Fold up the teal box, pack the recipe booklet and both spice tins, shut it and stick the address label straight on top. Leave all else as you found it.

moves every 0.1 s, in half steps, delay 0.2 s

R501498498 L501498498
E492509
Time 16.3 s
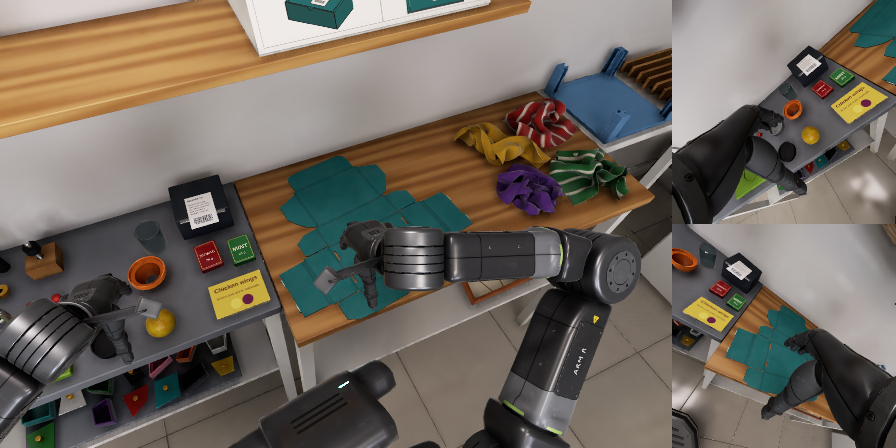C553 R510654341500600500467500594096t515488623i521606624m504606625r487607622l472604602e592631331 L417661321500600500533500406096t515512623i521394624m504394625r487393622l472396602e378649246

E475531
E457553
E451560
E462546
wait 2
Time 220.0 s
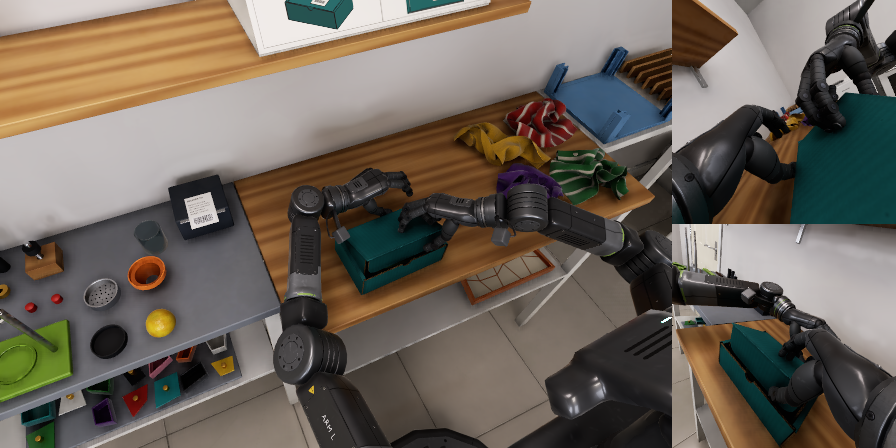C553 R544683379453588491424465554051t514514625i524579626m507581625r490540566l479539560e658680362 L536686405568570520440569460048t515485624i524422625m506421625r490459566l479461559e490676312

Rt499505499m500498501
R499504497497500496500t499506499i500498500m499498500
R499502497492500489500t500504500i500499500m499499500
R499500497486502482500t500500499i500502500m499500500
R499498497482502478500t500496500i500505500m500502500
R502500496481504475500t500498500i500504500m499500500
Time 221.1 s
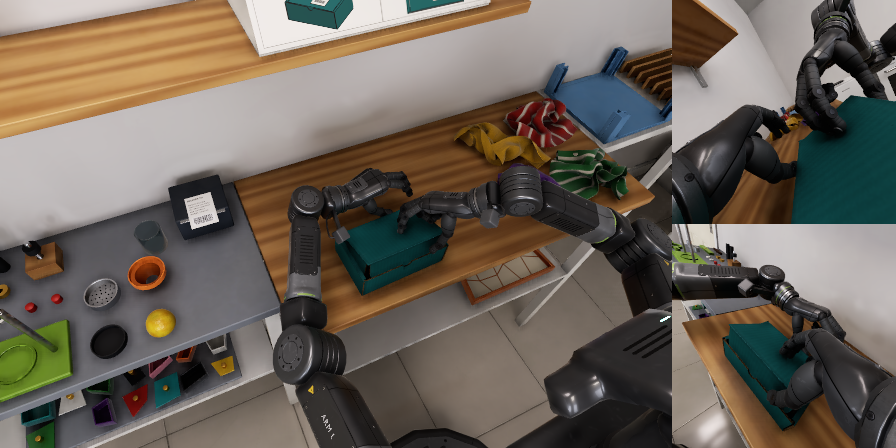C553 R545683378470592477421489560064t515508624i524585626m507588625r490540566l479539560e650674367 L536686406568570520440569460048t517484624i524422625m506421625r490459566l479461559e490676313

R506524487485500481500 L441446485t497500500
R503518490488500488500 L424444464
R502508492495500493500m499498501 L420452448t497500500
Rm499496501 L419464437
Rm499495501 L425474435e432510447
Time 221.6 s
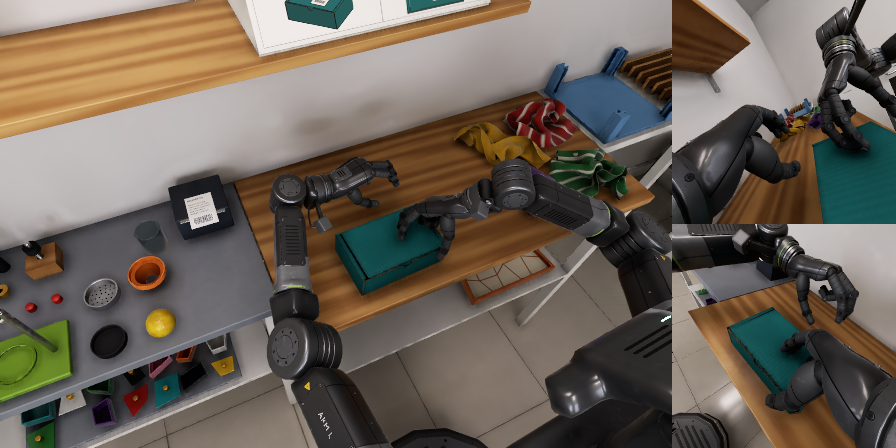C553 R547686376480592468421504561076t515503625i524591626m507596624r490540566l479539560e648672368 L523676403568570520440569460048t516484624i524422625m506421625r490459566l479461559e483670310

Rm499493501 L451486454
Rm498492502 L480492477
R501510494m499491502
hold
Rm499490501
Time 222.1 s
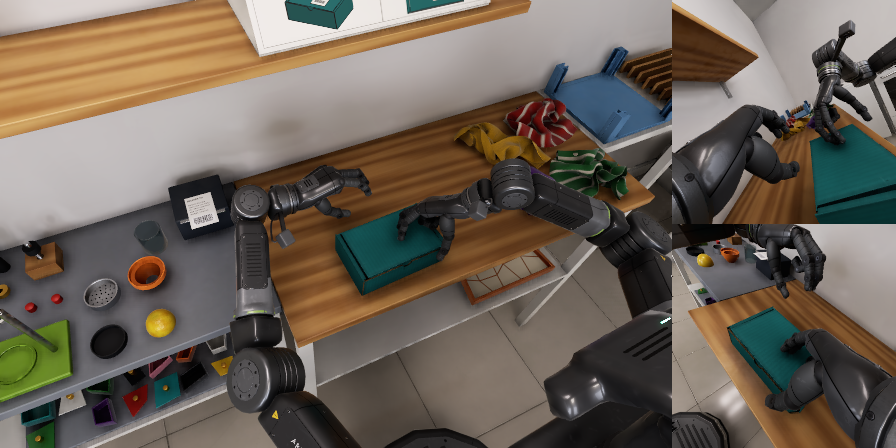C553 R547686376480593468421504561076t515502624i524591626m506596625r490540566l479539560e648672368 L511671393568570520441569459048t515484624i524422625m506421625r490459566l479461559e473672302

Rm499490501
R504508495497498496500t500502500i500499500m499494501 L495496496500498500500t500497500i500503500m500502500
R524496516505490504500t500504500i500497500m500494500 L466494475502486501500t500492500i500508500m500508500
R544482539513482515500t500504500 L433490450504472502500t500499500i500502500m500502500
R555466557520480523500t500504500i500496500m499495500 L411488435505464503500t500494499i500502500m500502500r500500499l500500499
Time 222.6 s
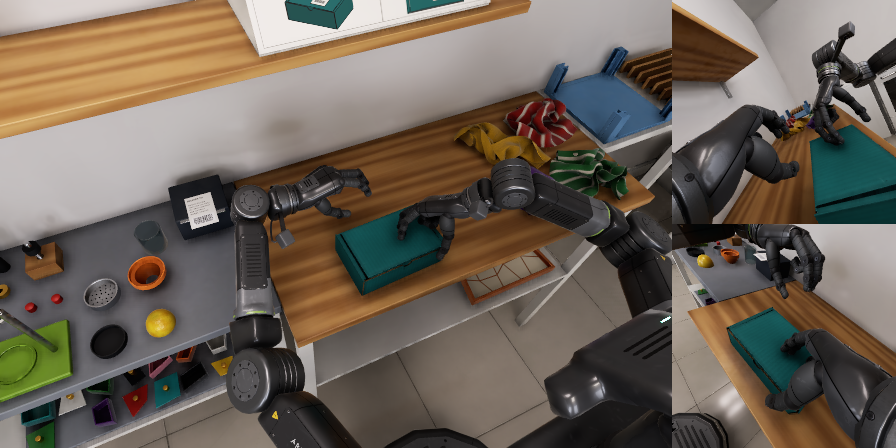C553 R548686377479593469419502559072t515504624i524590626m507593626r490540566l479539560e649672367 L509671392568570522442569458043t515482624i524425625m506424625r490459566l479461559e471673300

R557458561525478526500t500504500i500496500m500495500 L409486432505462503500t500499500i500502500m500502500r500501500l500501500e426520387
R557460561525478526500t500504500m500495500 L410488437503462504500t500496500i500505500m500505500e436508389
R556462563525478526500t500504500i500496500m500495500 L411490440503460504500t500497500i500505500l500500501e446504390
R556462563525478527500t500504500i500496500m500495500 L416492444504460502500t500496500i500504500m500504500e459502396
R556462563525478526500t500504500i500496500m500495500 L419492448505462503500i500501500m500501500e466496399
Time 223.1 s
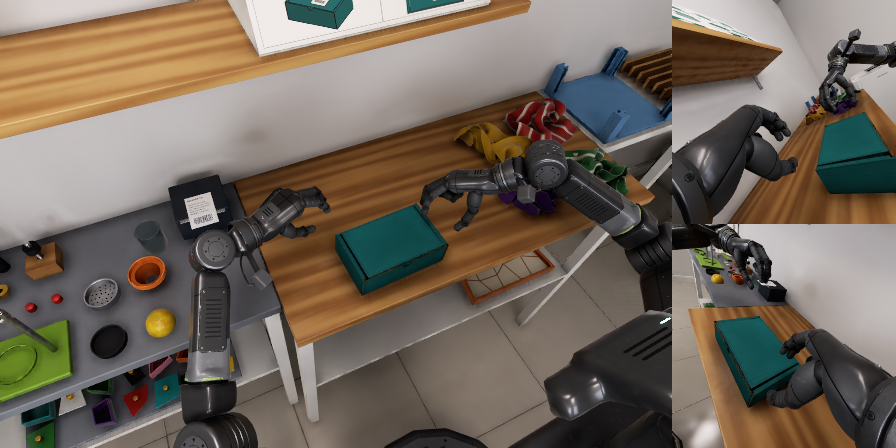C553 R561678393464592482413474541060t515510624i524584626m506584625r490540566l479539560e662673362 L487669378554571545456569443032t515477624i524430625m506430625r490460566l478461559e454678273

R556462563525478526500t500504500i500495500m500495500 L421494451505462503500t500493499i500503499m500503499r500499498l501500498
R552466558524480525500t500504500i500495500m500495500 L426494456505460504500t500501500i500501500m500500501r499500500l501500500
R534476536516486517500t500504500i500495500m500495500 L433494459503460504500t500497500i500503500m500502500l500500499
R515490514t500504500i500494500m500495500 L437494461503460504500t499502501i500500501m500500501l500500501
Rt500504500i500494500m500495500 L441496465504460502500m500501500r500500501
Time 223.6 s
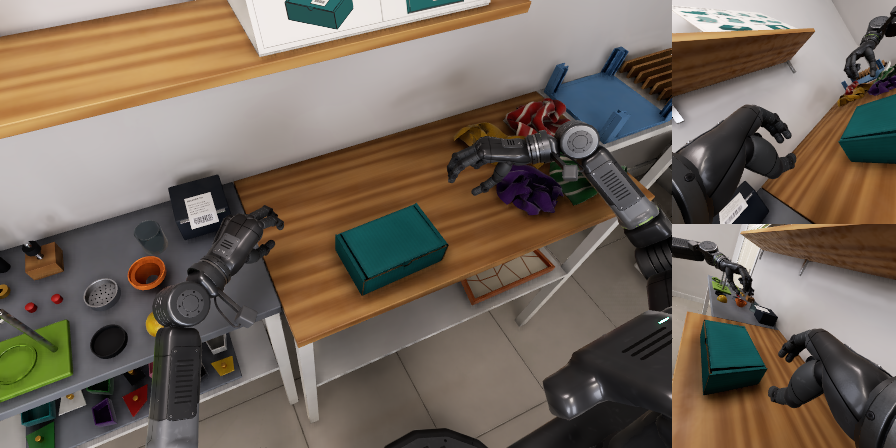C553 R572669407448585492415451520046t515515624i524577626m506577625r490540566l479539560e665676360 L467667367534570563475571434026t515473624i524433625m506432625r490460565l479461559e447676249

Rt500504500i500494500m500495500 L446496470505462503500i500499500
Rt500504500i500494500m500495500 L452498475505462504500
Rt500504500i500494500m500495500 L458498477503464504500
Rt500505500i500494500m500495500 L467498482503468504500
Rt500505500i500494500m500495500 L476498484504472502500
